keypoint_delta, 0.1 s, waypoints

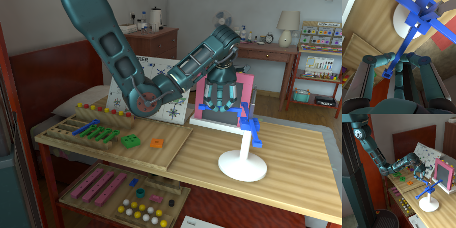R 169 339 792, 5 100 4, -15 5 -99, 10, tips 0 -18 152, 9 5 150, -10 6 149. Base. Camera 1340, 1 42 91, 100 -3 0

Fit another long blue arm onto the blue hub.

R511507491505499491508499511t500515493i498493497m504491496 B501500500
